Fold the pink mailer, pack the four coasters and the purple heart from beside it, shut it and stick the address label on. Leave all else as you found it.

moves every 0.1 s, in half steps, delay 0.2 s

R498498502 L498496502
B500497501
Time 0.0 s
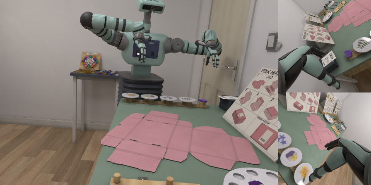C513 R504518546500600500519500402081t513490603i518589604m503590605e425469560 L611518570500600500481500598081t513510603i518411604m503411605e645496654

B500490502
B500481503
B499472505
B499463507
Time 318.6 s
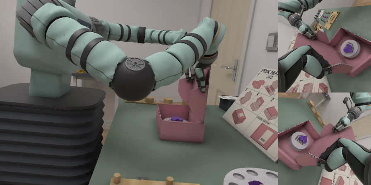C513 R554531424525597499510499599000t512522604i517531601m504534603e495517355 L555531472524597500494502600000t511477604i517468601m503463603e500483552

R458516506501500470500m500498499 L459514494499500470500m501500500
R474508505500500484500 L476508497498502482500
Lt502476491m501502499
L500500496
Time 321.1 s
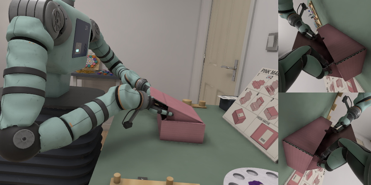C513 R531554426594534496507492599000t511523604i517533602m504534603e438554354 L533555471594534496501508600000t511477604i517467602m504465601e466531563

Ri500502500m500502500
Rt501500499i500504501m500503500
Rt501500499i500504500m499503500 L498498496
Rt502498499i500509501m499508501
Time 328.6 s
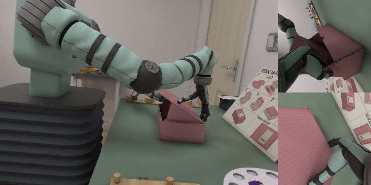C513 R551556436442581487579559517081t512478597i518600597m503601599e504519388 L533555471594534496501508600021t512482604i517449606m504449605e466531563

Lt501495500i500499500m500499500
hold
Lt500496500
Lt500495500
L494496499t501500500i500496500m500496500
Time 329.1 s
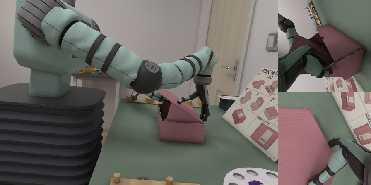C513 R551556436442581487579559517081t513478597i518600597m503601599e504519388 L533555471594534496501508600019t512478605i517447605m504446605e466531563

L472492499t501507500i500490500m500490500
R500496498 L450488499t501515499i500485500m500485500
L446490500t500521499i500483500m500483500e479498512
L454492507t500520499i500482500m500482500e479494514
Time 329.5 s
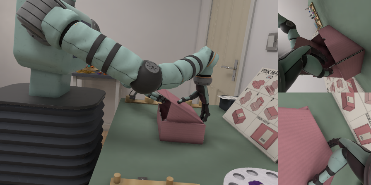C513 R551556436442581487579559517081t513478597i518600597m503601599e504519388 L525554471594534496501508600038t513486605i518435605m504435605e463532565

R498498498 L476496543t500513500i500487500m500487500e466472536
L496498579500502500500t500506500e450446556
L504498600
Rt499500500 L507496606500500502500
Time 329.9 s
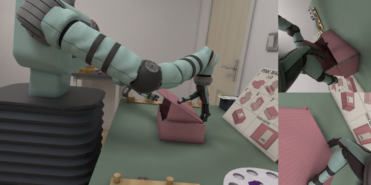C513 R551556436442581487579559517081t513478597i518600597m503601599e504519388 L522553483594534495502509600070t513502604i518420605m504420605e455525572

L518484593497498514500
R496498496502500498500 L530472571493496527500
R495502494503500488500 L534470535486496544500
R491508495504500477500 L532472503484496558500
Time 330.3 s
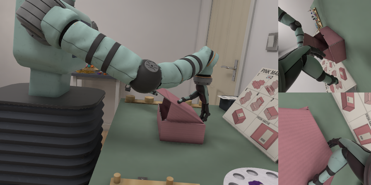C513 R551556436443581488579558517081t513478597i518600597m503601599e503519387 L525551501589544495500512599070t513502604i518420605m504420605e447507582

R487512495505500473500 L529474485482492562500
R487512493507500471500 L524476475482488562500
R485512495507498469500 L514480462482480560500
R487514495507498469500e465544474 L503484447484472556500
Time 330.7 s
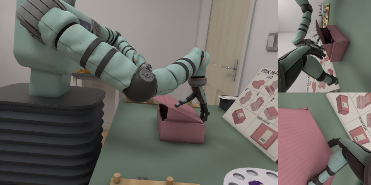C513 R550559435459591491589542519081t514478597i518600597m503601599e499526381 L531547499561578490486523596070t513502604i518420605m504420605e465485580

R490512497507500471500 L487492431487466552500
R490510497505500475500 L475498416489458547500
R492506497503500486500t499501500 L466504407490452541500
R496502498 L458506402493448533500
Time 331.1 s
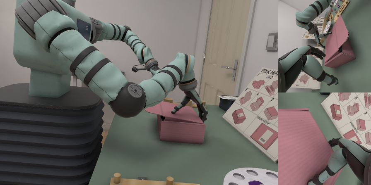C513 R549561435479598495595521521081t513478597i518600597m503601599e492534375 L528547485528596492452521585070t513502604i518420605m504419605e479484572

L449506399492446523500
L443506399493448513500
L439506402494450505500
Rt500500501 L436510406496450496500
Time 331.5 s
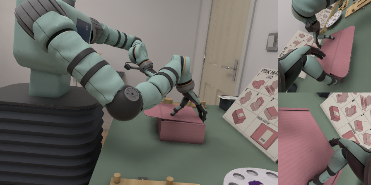C513 R549562435481598495596520521081t513478597i518600597m503601599e491534375 L518549463511599494420513558070t513502604i518420605m504419605e497502554

L439526416497456492500
Rt499501501 L448540429497466492500
L468542459498480496500e481558432
L487538487e492518481
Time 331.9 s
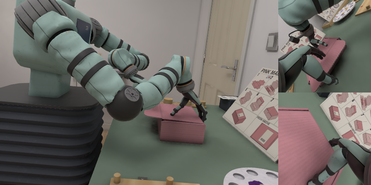C513 R549562435481598496596520521081t514478597i518600597m503601599e491534375 L506555445516599495406516529070t513502604i518420605m504419605e501524524

L500538500e498502502
L506538501e501498506
Rt500500499 L510536501e501494508
Rt501500500 L510530501e503494506
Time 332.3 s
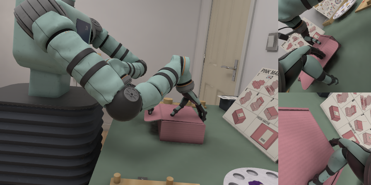C513 R549562435481598496596519521081t512479597i518600597m503601599e491534375 L505563443517598495405518526071t513502604i518420605m503418604e500527521

L494514501503500510500
L474496503504500518500m500500502
R500496500498500504500 L460480502506500521500
R500492500497500510500 L454468503506500521500m499499501e497506486
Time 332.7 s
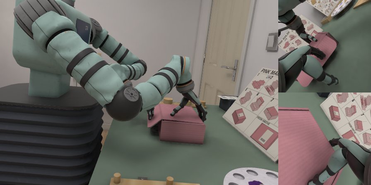C513 R549562435481598496596520521081t513478597i518600597m503601599e491534375 L503566443512599497404512526070t513502604i518420605m504421605e500528521

R500490502497500514500 L460458502506500523500e512482483
R502488502498500516500 L474456501506500521500e522470484
R500492500 L486472501503500514500m500499499e515482490
L494488501e504494498
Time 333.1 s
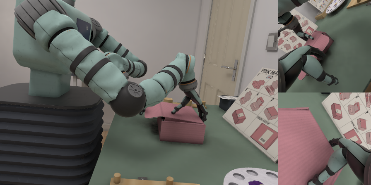C513 R549561435471595494593530521081t513478597i518600597m503601599e494531378 L495559443496600501404496526070t513502604i518420605m503420606e501526517

R498496500500500500500
hold
hold
hold
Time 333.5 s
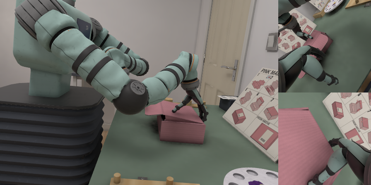C513 R549560435470595493593531521081t513478597i518600597m503601599e495531378 L494557444493600502404493526071t513502604i518420605m503419605e502525517

R498496500500500502500 L508510499
R498494500499500506500 L516520498
R502488502496500519500 L520516500500500498500
R506482503493500533500 L524510501499500494500m500499500
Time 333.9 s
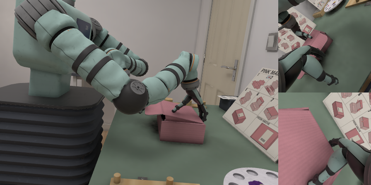C513 R549560435466594493591535520081t513478597i518602597m503601599e495530378 L497561443493600502404493526069t513502604i518420605m503421605e501526518

R511480505492500539500i500497502 L530504501497500488500m500497500
R511480505492500539500 L534498500494500481500m500494500
R508482503492498537500i501493504m501497501 L538494500491500473500m500491500
R506486503493498531500i501492505 L542492498491500469500m499489499
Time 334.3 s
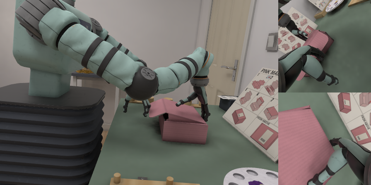C513 R551556435443581488580558517081t513478597i517605594m503604598e503520388 L503562443502600500404502526067t513502604i518420605m504427606e500527521

R502490504496500521500i501490505m501495502e518458538 L542494498491500469500m499488499
R496492502497500512500i501490505m501495502e512470521 L538496498491500469500m499489498
Ri501491504m501496501 L532500499493500471500m499491499
Ri502492504m500497501 L524502499493500475500
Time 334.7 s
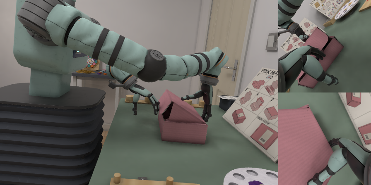C513 R553554436430570485568571515081t513478597i517602597m504601599e507510396 L512561443525597493407525526071t513502604i518420605m503419605e500526523

R496496498i502491504 L512500499494500485500
hold
Rm500498500 Lm500494499
Rm500501499
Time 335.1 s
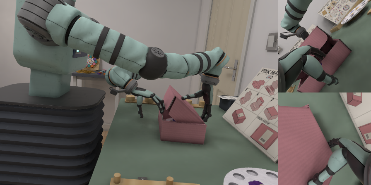C513 R553554436430570485568572515081t513479597i518599598m504598600e507510396 L516562443536593490411538525072t513502604i518420605m503415605e500526524

Rm500502499 Lm500498500
R494498501 Lm500499500
R490502499503498488500 L500498500m500501500
R486506497505498473500t500500499m500501500 L502498500m500501500
R483510496507500469500 Lm500500499
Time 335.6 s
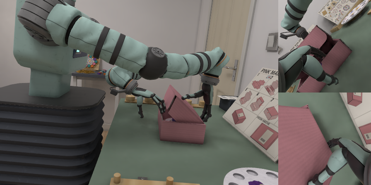C513 R553554436433572485571569515081t513478597i518598598m504600599e507512394 L516562443536593490411538525072t513502604i518420605m504417605e500525524

R481512496509500469500t499500500i500497502 Lm500497499
R483514496509500469500t499500500i500498501
R483514496507500469500i500499501 L496496498
R485514495505498469500t497501500 L486494499m499495500
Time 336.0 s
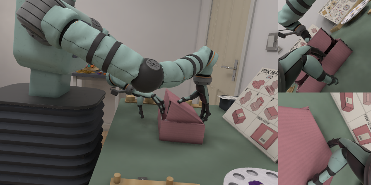C513 R551557436449585489583552518081t515478597i518597599m504601599e502521382 L517562443536593490411538525069t513502604i518420605m504421605e500525524

R486516497505498471500i500500501 L474488501m499494500e494510497
R488514497507500475500t496501501i500500499 L464474502m499493500e489516493
R490512497507500475500t496500501 L460456500e485524492
R492512497504498477500t497500501i500500499 L470440499m500501500e487522489
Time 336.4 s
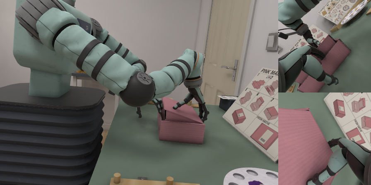C513 R549560435468594493592533520081t515478596i518598599m504601599e496528376 L513560443536593490411538525070t513502604i518419605m503419605e499528524

R492510497504498481500t497500500 L484434500e493514487
R494506499505500485500i500501500 L494458501m500503500
R496504498503500488500t498501500 L498484500
R496502498 Lm500501500
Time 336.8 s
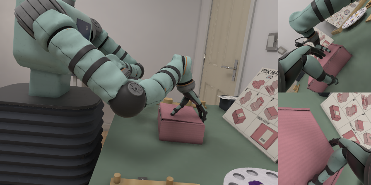C513 R549562435482598496596518521081t512478597i518599598m504601599e492532372 L508549443536593490411537525071t513502604i518419605m503418605e496532521

R498500498500500498500 L498498500
R508490499497500510500
R518478500494500523500t499500500
R514480501496498517500t501500500
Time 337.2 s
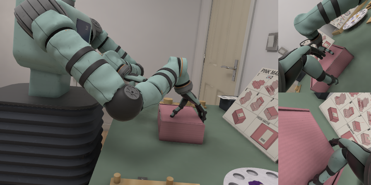C513 R550562435482598496596519521081t511479597i518600598m504601599e493532373 L508548443536593490411537525071t513502604i518419605m503419605e496532521

R502490502i500501500
Rt502500500
hold
hold
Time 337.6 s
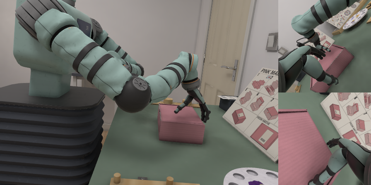C513 R551560435474596494594526521081t512479597i518600598m504601599e496528375 L508548443536593490411537525071t513502604i518419605m503419605e496532521

hold
hold
R498498502 L498496500
hold
hold
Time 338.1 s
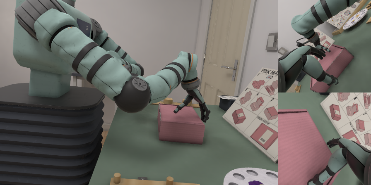C513 R551560435475597494594526521081t513479597i518601598m504601599e496529375 L508548443536593490411537525071t513502604i518419605m503419605e496532521

R498496500
hold
R497472494500498502500t500505503i500492505m500494504 L518490514500496500500t500494500i500506500m500506500
R498432482502490504500t500511506i500486507m500489506 L555476543500490498500t500488500i500512500m500511500e521456548
R494420466504476502500t500511506i500485507m500488506 L581466564500486496500t500487500i500512500m500512500e526430572
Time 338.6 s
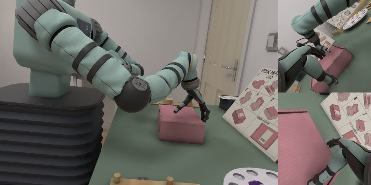C513 R551558434474596494594526522081t513479598i518600599m504600599e497528375 L509547444536593491410537523069t513501604i518421605m503420605e497531523

R487438453508460495500i500485503m500488503 L588464569500486496500t500492500i500507500e520424576
R482460446509450491500t500506502i500490501m500489501 L588466569500486498500t500491500i500506500m500503500e510426575
R482472442511446489500t500510501i500490500m500488500 L586470569500488498500t500499500i500502500m500502500e500432572
R482476442511446489500t500510501i500489500m500487500 L586476571500488496500t500498500i500502500e491436569
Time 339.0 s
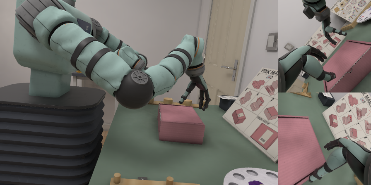C513 R550545425479598493585522548080t513490603i518580605m504585605e495524364 L529541459539592494409539514045t513489604i517432605m503431605e501516539

R482480444511446489500t500508500i500494500m500487500 L586482575500490496500t501484497i500511498m500508498
R484482443511446489500t500509500i500495500m500495500e468510465 L585484580500490496500t500499500i500502500m500502500
R484482443511446489500t500511500i500496500m500495500e473508473 L583490582501492494500t500493499i500505500m500503500
R482482444511446489500i500493500e477504474 L583494582501492494500t499507501i500495501m500499501
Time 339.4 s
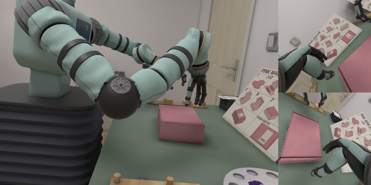C513 R547540413491599495560509580057t513501604i518572605m504571605e487527354 L548537476541591497409541506029t513479604i517440604m503436604e497503553

R482484442511446489500t500502500i500498500m500498500e481498476 L581498580500492496500
R487488453507458491500t500501500i500499500 L581500582500494496500
R494492479504480496500t500502500i500501500m500499500 L581500582499494494500i500499500
Rt500502500 L579502584499494494500
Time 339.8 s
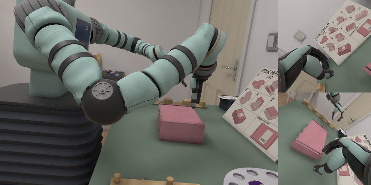C513 R544537401501600501527499596047t513508604i518567605m504569605e483527348 L567537494544590500410544502037t513485604i517436605m503436605e492496561

L579504584500494496500e498490504
L579504584500494496500e506492497
L579504582499494494500e509498491
L579504580499494494500
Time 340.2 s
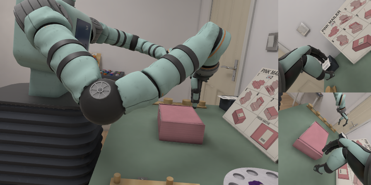C513 R544537401501600502525498597045t513510604i518568605m504568605e483527348 L585538514547588502412547498038t512486604i517435605m503436605e491494563

L579504580501496494500
L559504562502496496500
L527500527
hold
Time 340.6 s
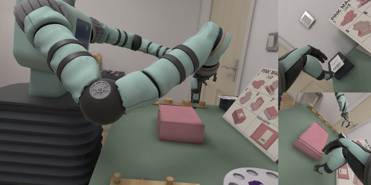C513 R544537401501600502525498597045t513510604i518568605m504568605e483527348 L602539531549587503413550495038t512486604i517436605m503436605e494494559

hold
hold
hold
hold
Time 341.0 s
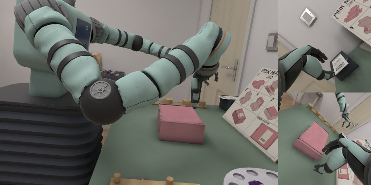C513 R544537401501600502525498597045t513510604i518568605m504568605e483527348 L603539532550587504414550495038t512486604i517436605m503436605e494495559

L498500496
hold
hold
hold
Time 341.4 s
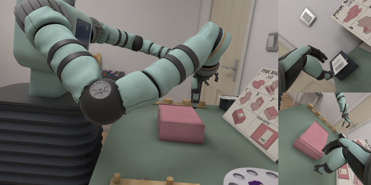C513 R544537401501600502525498597045t513510604i518568605m504568605e483527348 L603539531550587504414550495038t512486604i517436605m503436605e495495558

R498504500e504486483 L498504498e500522498
R498520500500498502500e503470455 L498520498e496570498
R500534498e507470447 L498538498e492608497
R500540498e507480453 L500544502500500500500e493618493
R498534500e508488461 L500534502e493612491
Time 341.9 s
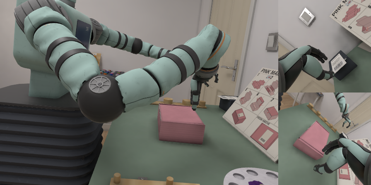C513 R544541401500600501524499597045t513510604i518568605m504568605e483522340 L602543531549587504413550495038t512486604i517436605m503436605e493508558

R498518498e507486471 L496516502e495596486
R496498498502502498500e504478481 L494496503e494564483
hold
R494494501500500500500
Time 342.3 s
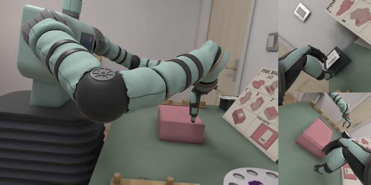C513 R544547401500600502524498597045t513510604i518568605m504568605e484518333 L603550531549587503413549495038t512486604i517436605m503436605e492528557

hold
R500500500
L500498500
Le507472511
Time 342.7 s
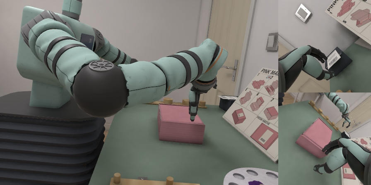C513 R544547401500600501524499597045t513510604i518568605m504568605e484518333 L602549531550587504413550495038t512486604i517436605m503436605e491528556

L498496498500500498500e510444521
Le512438519
Le513438513
Le515440506
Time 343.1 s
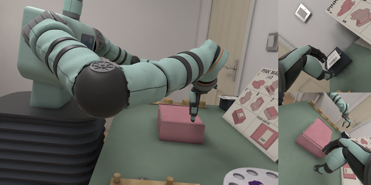C513 R544547401500600501524498597045t513510604i518568605m504568605e484518333 L603549531550586504414551495038t512486604i517436605m503436605e493519560

Le516442502
Le516444498
L496496500e515446494
Le515454490
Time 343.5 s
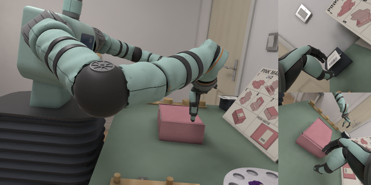C513 R544547401500600501524499597045t513510604i518568605m504568605e484518333 L603549531550586503414551495038t512486604i517436605m503436605e495506561

hold
hold
hold
L502502502500500498500t500499500m500501500
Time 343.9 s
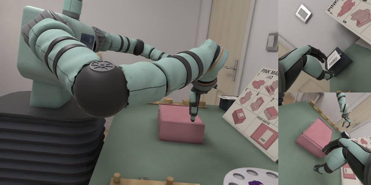C513 R544547401500600502524498597045t513510604i518568605m504568605e484518333 L602549531550586503414550495038t512486605i517436605m503436605e497500561

L519520504500500480500t500494500i500505500m500505500
L535536504502500462500
L541542506501500456500i500505500m500505500
L541538506501500454500t500496500i500505500m500505500e505614437
